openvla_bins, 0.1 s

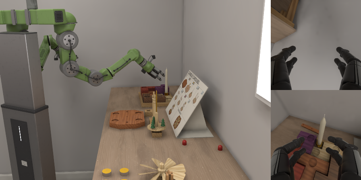R 164 -98 2015, 69 55 47, 42 22 -88, 63, tips 18 -38 146, 18 41 146, -18 37 147, -18 -37 146. L -520 -249 2269, 42 44 80, -85 -12 52, 112, tips 18 64 147, 18 -64 147, -18 -64 147, -18 64 146. Base. Camera 638, -2 -96 -27

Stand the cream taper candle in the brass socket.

117 120 142 127 119 126 122 128 128 128 128 128 128 128 128 128 128 128 128 128 128 128 128 128 128 227 128 128 128 128 128 128 128 128 128 128 128 128 128 128 128
